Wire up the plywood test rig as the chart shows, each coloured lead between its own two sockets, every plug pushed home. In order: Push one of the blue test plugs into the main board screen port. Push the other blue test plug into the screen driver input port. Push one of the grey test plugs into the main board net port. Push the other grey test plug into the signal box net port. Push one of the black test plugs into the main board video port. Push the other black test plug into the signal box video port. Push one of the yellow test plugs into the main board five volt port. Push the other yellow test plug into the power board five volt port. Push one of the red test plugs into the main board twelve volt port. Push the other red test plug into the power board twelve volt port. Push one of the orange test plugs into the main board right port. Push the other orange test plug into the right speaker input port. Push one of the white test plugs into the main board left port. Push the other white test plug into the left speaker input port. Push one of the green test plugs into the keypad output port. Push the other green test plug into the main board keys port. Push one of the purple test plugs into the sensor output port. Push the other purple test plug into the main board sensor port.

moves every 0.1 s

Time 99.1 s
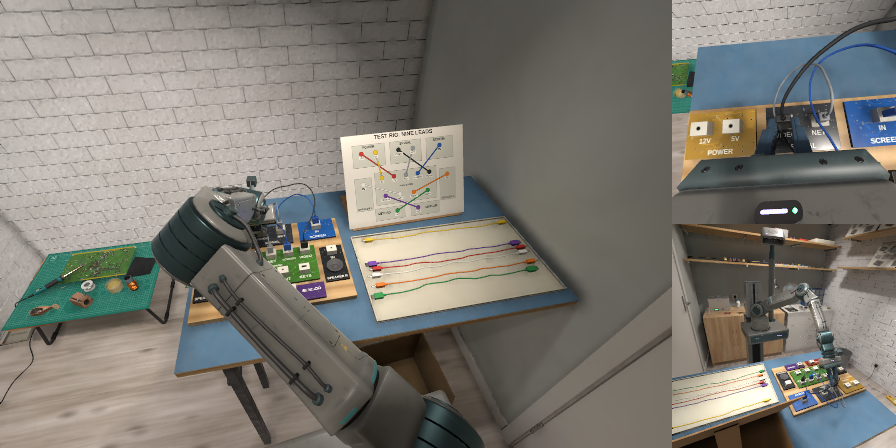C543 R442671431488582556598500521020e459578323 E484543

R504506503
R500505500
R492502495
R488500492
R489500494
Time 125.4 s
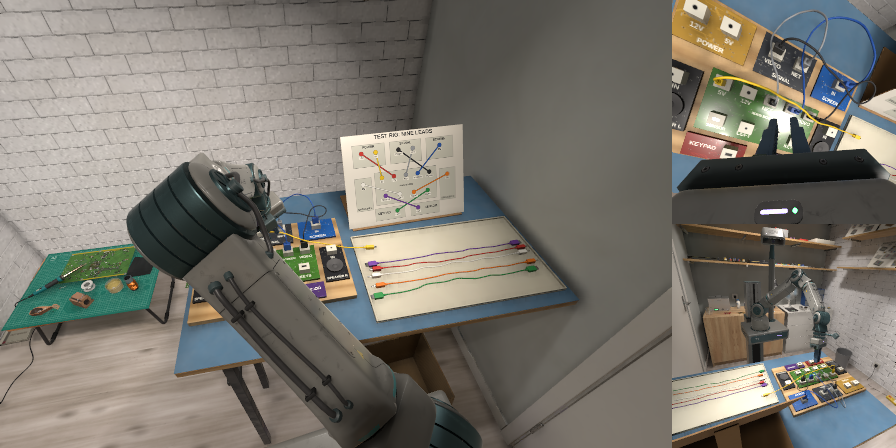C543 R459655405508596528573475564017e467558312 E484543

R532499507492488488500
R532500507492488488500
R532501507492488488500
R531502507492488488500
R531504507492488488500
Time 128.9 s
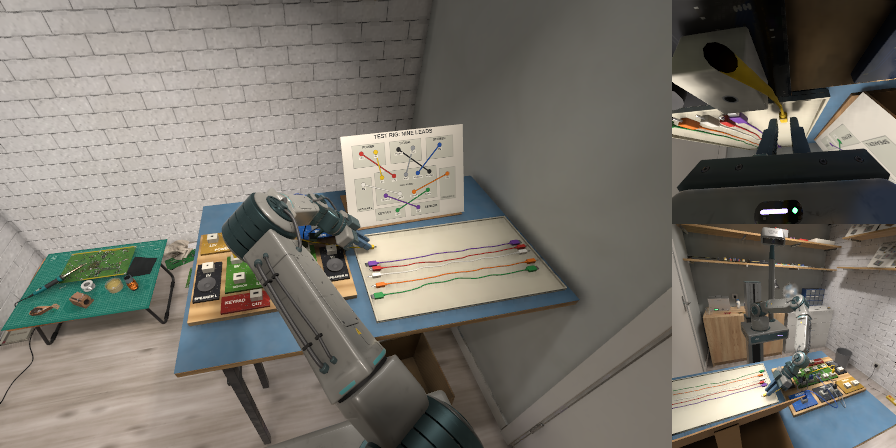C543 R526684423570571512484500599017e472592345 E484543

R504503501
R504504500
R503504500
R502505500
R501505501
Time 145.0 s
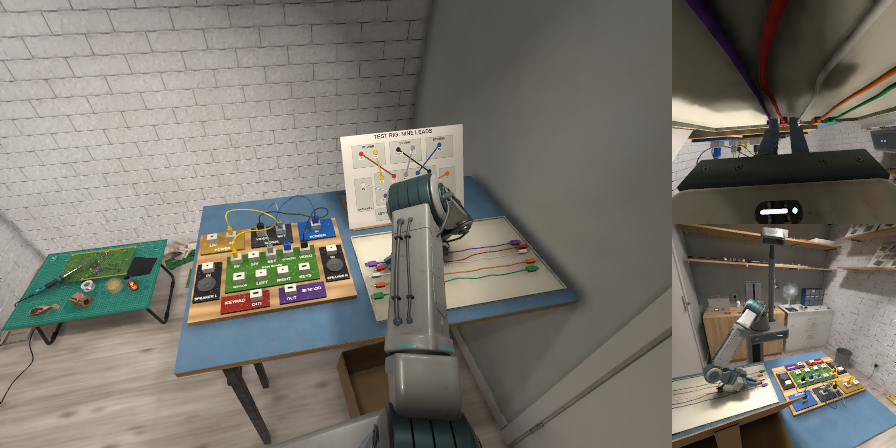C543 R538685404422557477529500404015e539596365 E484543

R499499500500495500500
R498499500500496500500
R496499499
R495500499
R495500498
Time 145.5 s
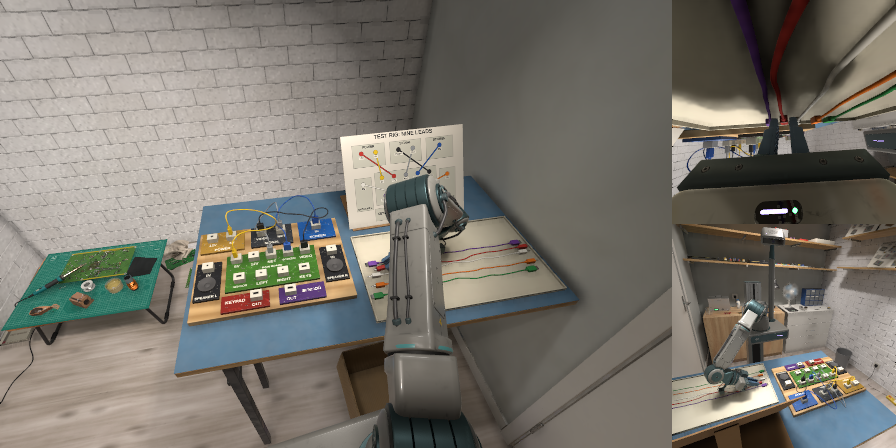C543 R536684403423557473533500406015e538596366 E484543

R495500498
R495500498
R495500499
R496500499
R496501498
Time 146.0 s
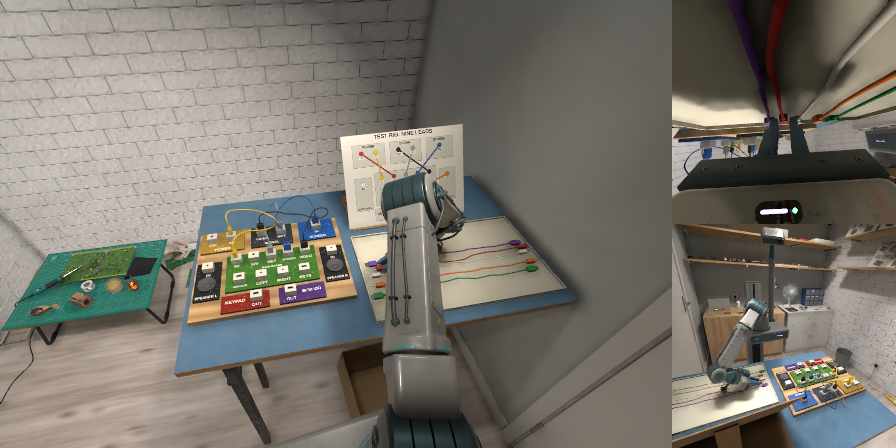C543 R534685402423557473533500405015e537595365 E484543

R496502498
R497503499
R499504500
R500504500
R500500500
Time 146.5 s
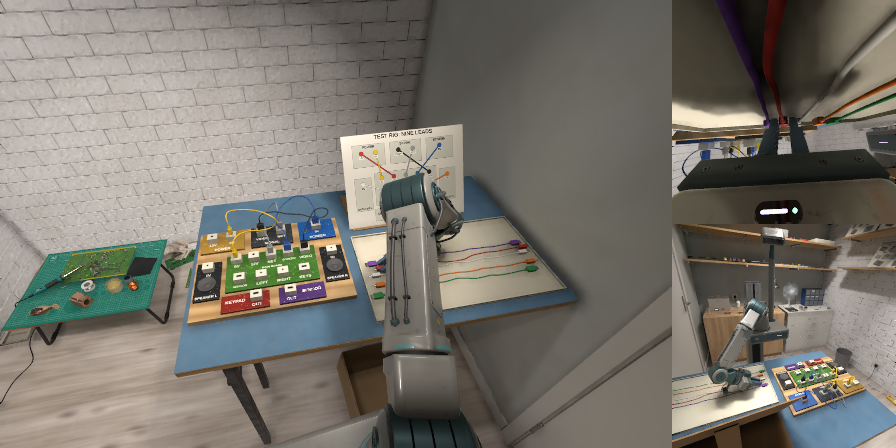C543 R533686402422557473533500405015e536596366 E484543

hold
hold
hold
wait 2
R500500500500500500485
hold
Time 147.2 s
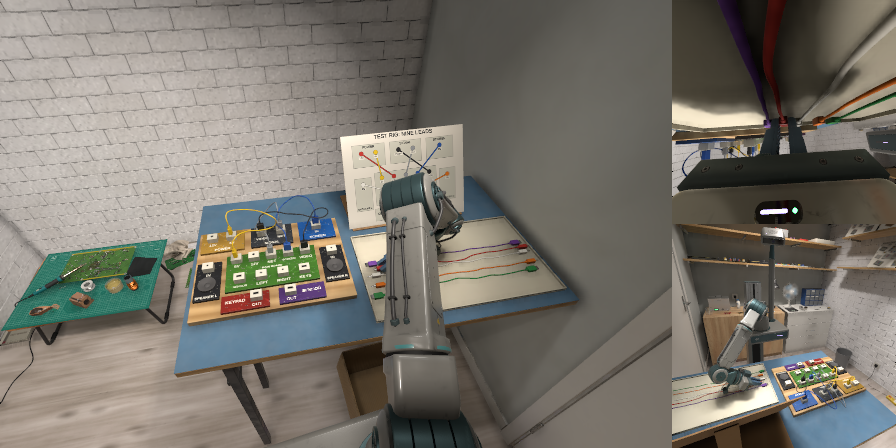C543 R533686402423557473533500405011e536595365 E484543

hold
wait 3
R500489500502498499500
R498478500504497498500
R491468499508494496500
R484466498511491493500
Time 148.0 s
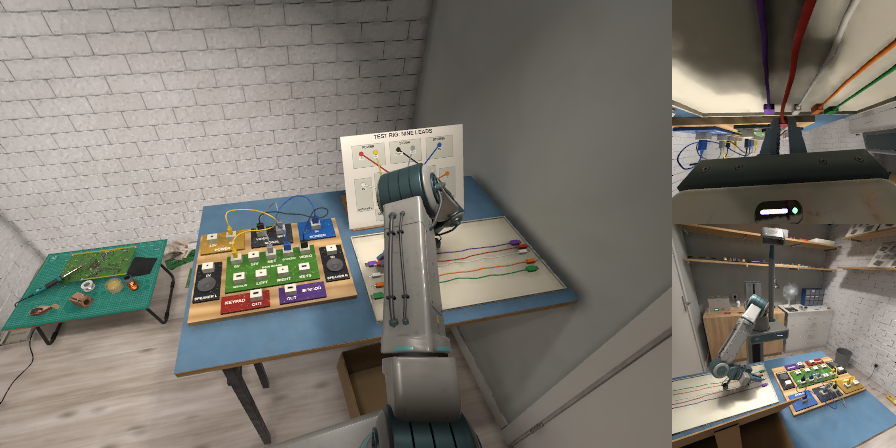C543 R531678402425561474537505407011e533587363 E484543

R478469498513490492500
R475475498513489492500
R474479499513489492500e467468481
R474479499513489492500e468470479
R473480498514490492500
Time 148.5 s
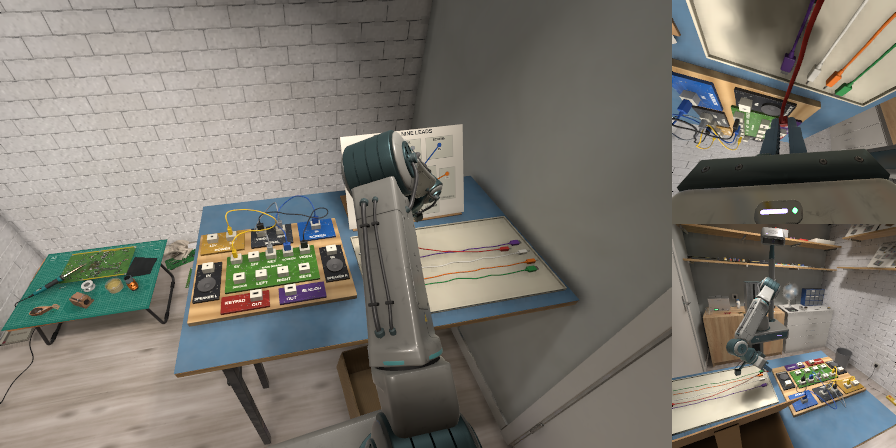C543 R519665401440577478555519419011e517568353 E484543

R473481499514490492500
R472483499514489492500
R471484499513489492500
R470486499513490492500
R470488499514490492500
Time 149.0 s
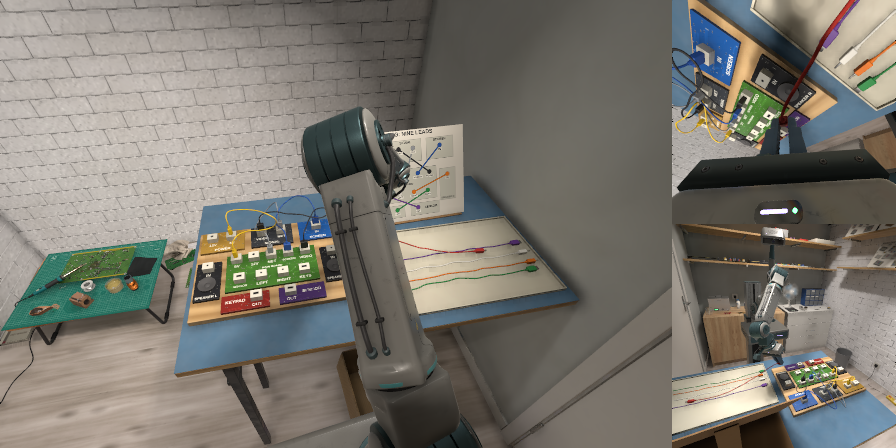C543 R504656400455589489572529437011e504554339 E484543

R469491499514489492500
R468493500514489492500
R467495500514490492500e479489475
R467497500514490492500
R466498499514489492500
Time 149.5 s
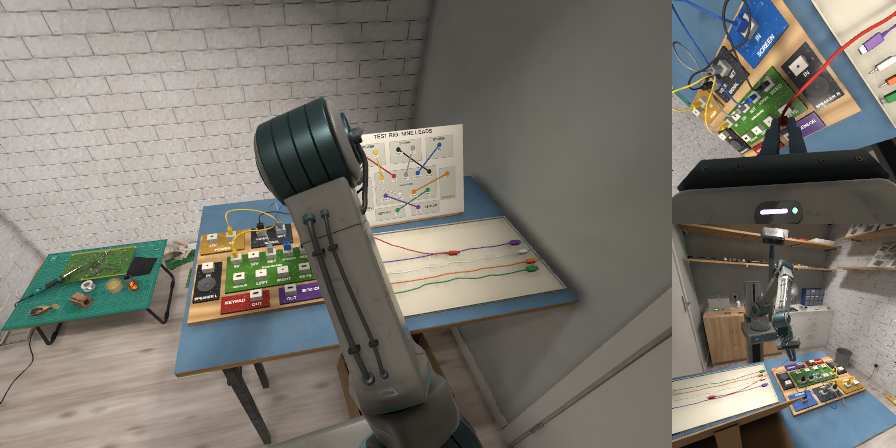C543 R487653400469595505587530460011e494547325 E484543

R466500500514489492500
R466500500514490492500
R466501500514490492500
R466501499514490492500
R465500500514489492500
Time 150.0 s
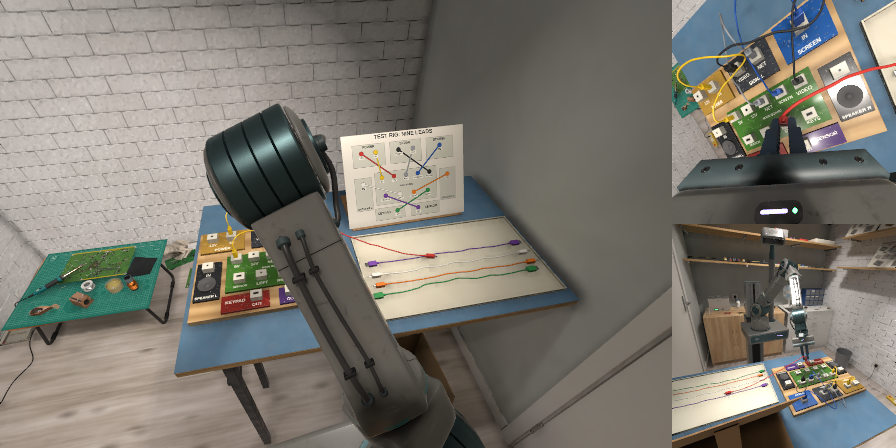C543 R469653399480595525596524485011e486545315 E484543

R465500500514489492500
R465500500514490492500
R465501500514490492500
R464503500514490492500
R466512503513490492500
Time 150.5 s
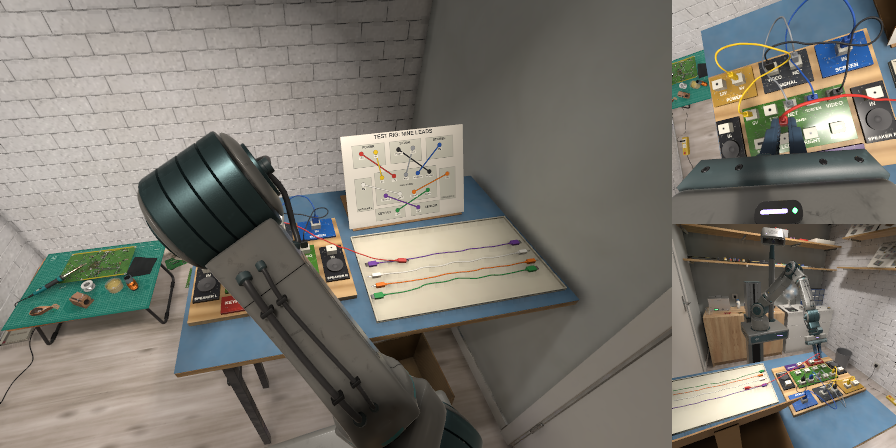C543 R450654399487588545599511508011e474548305 E484543

R470522506512490493500
R479530511509493495500
R489533514506496497500
R496527513
R499518510
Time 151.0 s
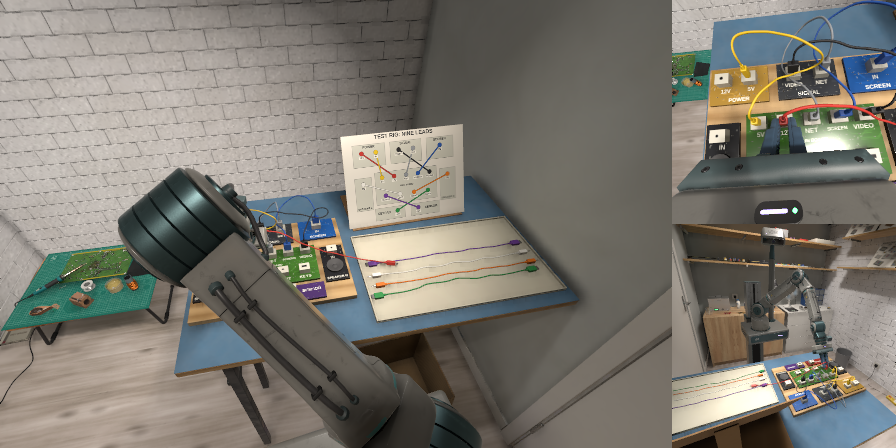C543 R441668404488582556598500520011e465559310 E484543

R499509506
R499504503
R500502501
hold
hold
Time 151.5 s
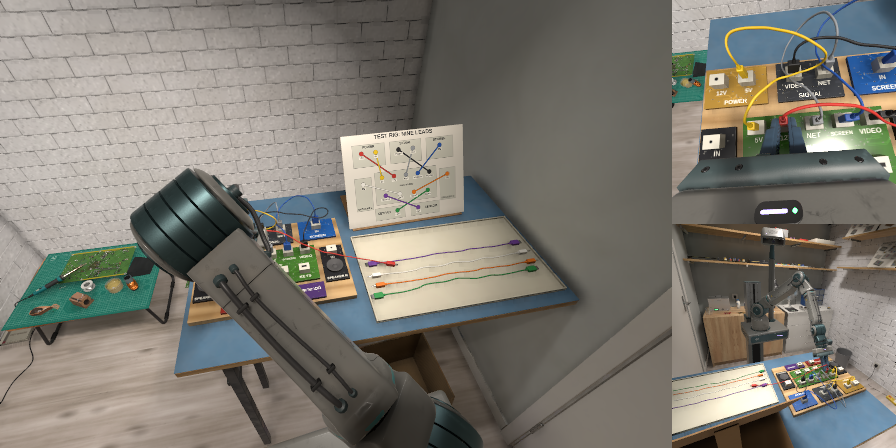C543 R440671406488582556598501520011e465561313 E484543

hold
hold
hold
hold
R500502500
R500504499500499500500
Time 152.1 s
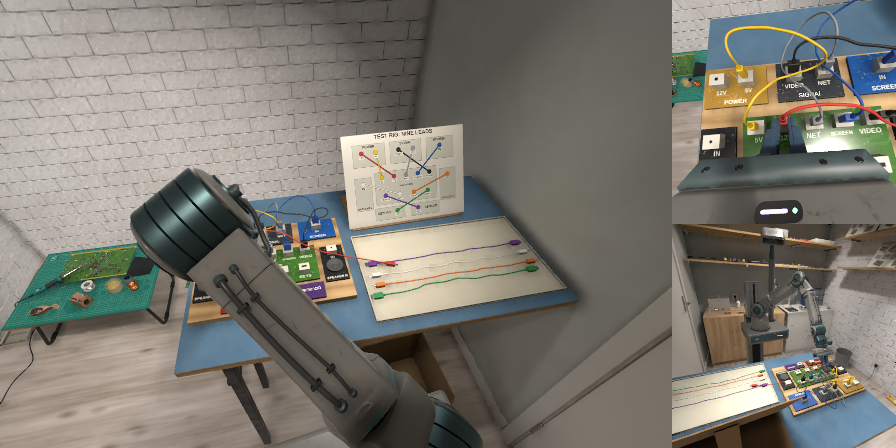C543 R440671406488582556598501520011e465561313 E484543

R501505499
R501505500
R500505500
R500505500
R501505500499500500500
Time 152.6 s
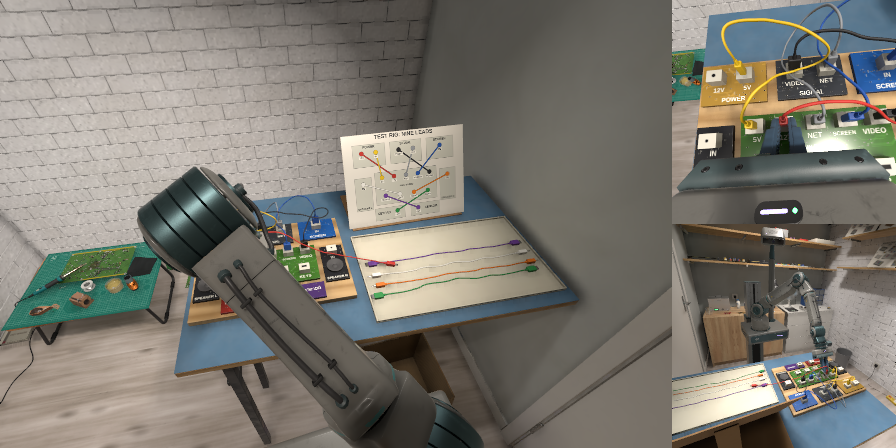C543 R440673406488582556598501521011e465561315 E484543

R501507500
R500508500
R500509500
R500510500
R500511500
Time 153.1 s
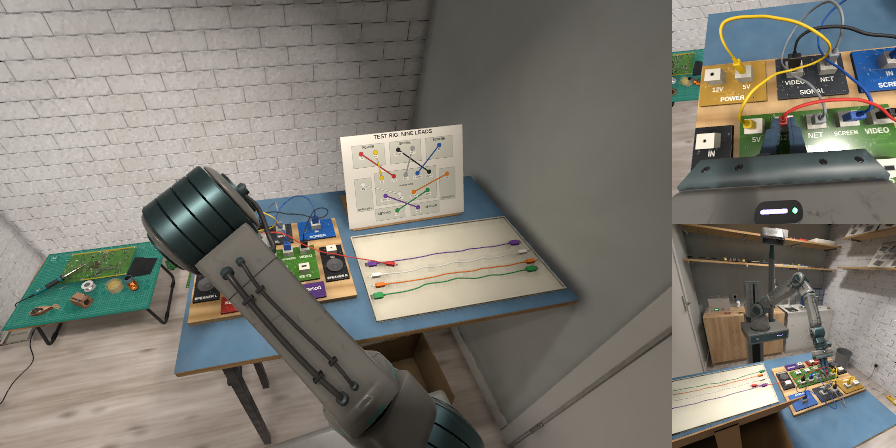C543 R440675406487582556598501521011e465562317 E484543

R500512500
hold
R501508500
R501506500
R501504500
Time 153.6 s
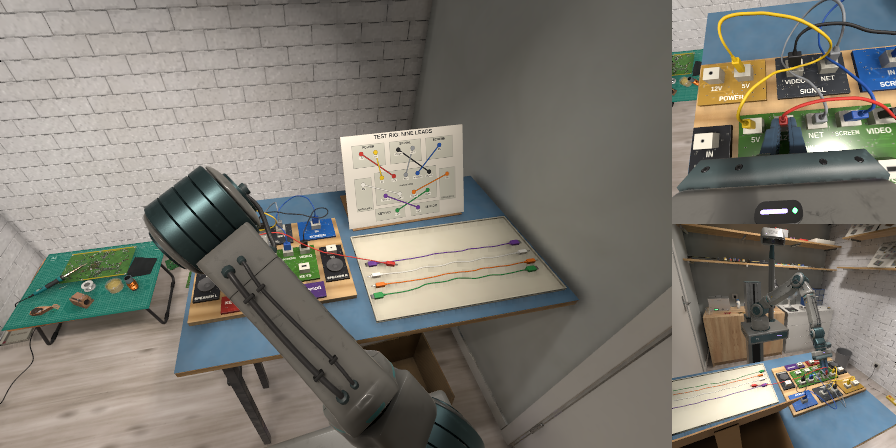C543 R440675406487582556598501521011e466562317 E484543

R501502500
R501501500
hold
hold
R501501500500500500510
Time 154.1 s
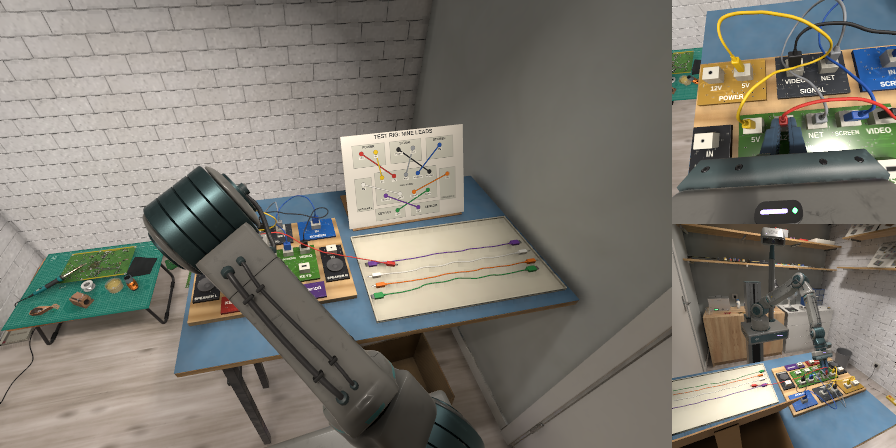C543 R440675406487582555598501521011e466562317 E484543

hold
hold
hold
hold
R500493498499500500500
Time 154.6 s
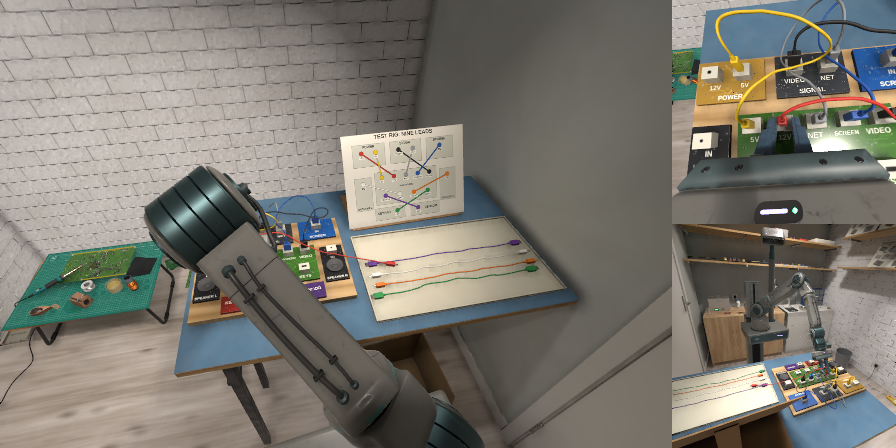C543 R441676406487582555598501521021e466562317 E484543

R501483495499499499496
R505470491497498497500
R510460487495496494500e500481470
R518462490493493492500e504482476
R527475494491491490500e509487491
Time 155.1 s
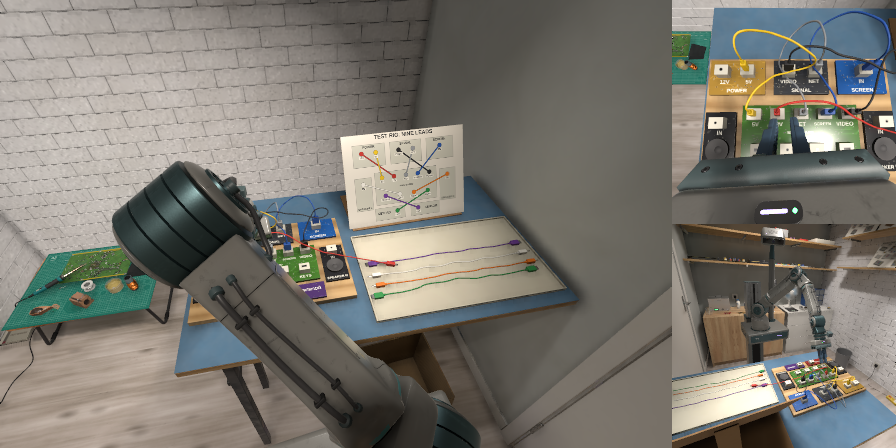C543 R446659401491587548596494529017e467554307 E484543

R533487499489491488500e510493503
R535493500489490487500e509496509
R535495500489490487500
R535496501489490487500
R535496501489490488500
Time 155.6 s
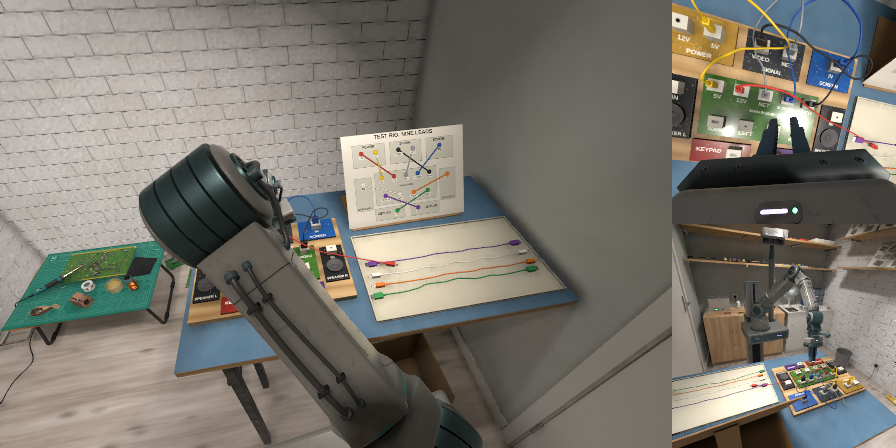C543 R464656401505595529585481548017e472552310 E484543

R534496500489490488500
R534497501489490487500
R534499501489490487500
R535500501489490488500
R535501501489490488500
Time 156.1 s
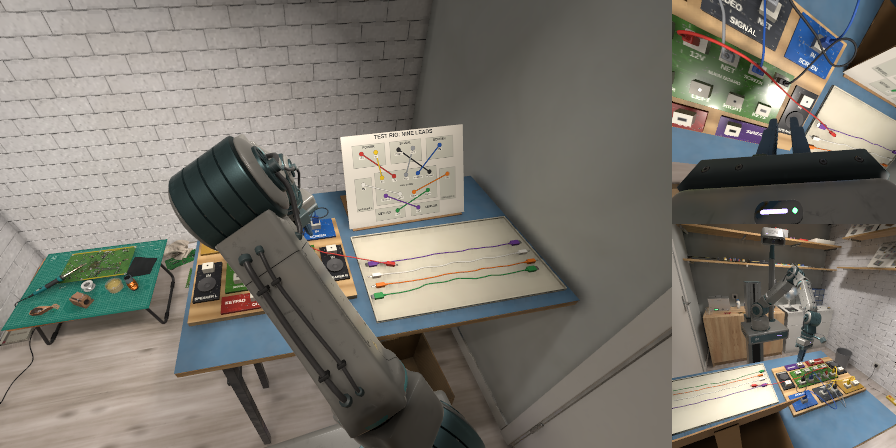C543 R483655402523597513570475567017e475554318 E484543

R535502502489490487500e498512514
R534503502489490487500e497514514
R534504501489490487500e498514514
R535505501489490488500e499514515
R534507502489490488500
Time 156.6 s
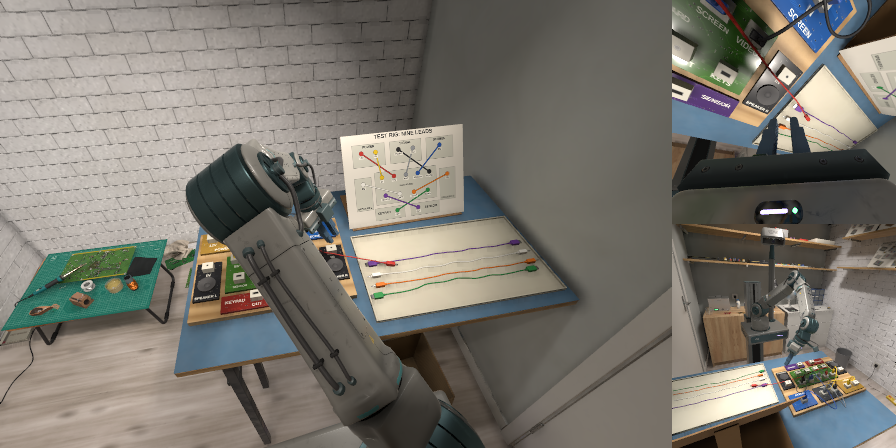C543 R501657403543590500549476584017e474560325 E484543

R533508502489490487500
R533509502490490487500
R533510502490490488500
R533511503489490488500
R532511503489490487500
